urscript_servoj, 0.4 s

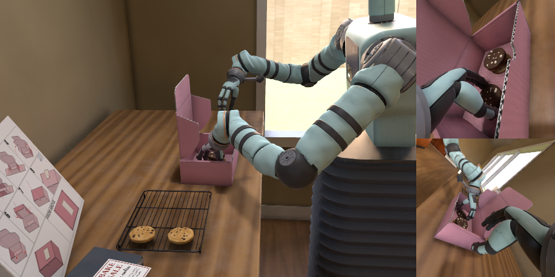R joints 26 51 -14 110 110 -70 -19, 466 -179 945, 14 34 -93, 35 86 37, 40, tips 13 13 105, 18 65 106, 3 66 105. L joints 45 31 -48 98 59 -73 38, 494 40 816, 0 0 -100, -74 68 0, 56, tips 13 -5 105, 18 -73 105, 4 -75 105. Torso joints 255. Base. Camera 327 1194 1378, 14 -92 -37, -99 -14 -3
servoj([0.4588, 0.8859, -0.2464, 1.9156, 1.9248, -1.2247, -0.3291]) # right
rq_move(129) # right
set_thumb([0.013, 0.013, 0.105]) # right
set_index([0.018, 0.065, 0.106]) # right
set_middle([0.003, 0.066, 0.105]) # right
servoj([0.7773, 0.5436, -0.8429, 1.7030, 1.0213, -1.2688, 0.6612]) # left
rq_move(77) # left
set_thumb([0.013, -0.005, 0.105]) # left
set_index([0.018, -0.073, 0.105]) # left
set_middle([0.004, -0.075, 0.105]) # left
set_torso([0.255])
set_base([0.000, 0.000, 0.0000])

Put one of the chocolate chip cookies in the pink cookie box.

rq_move(128) # right
set_thumb([0.012, 0.013, 0.104]) # right
set_index([0.018, 0.066, 0.106]) # right
rq_move(15) # left
set_thumb([0.013, 0.005, 0.105]) # left
set_index([0.018, -0.084, 0.105]) # left
set_middle([0.003, -0.084, 0.105]) # left
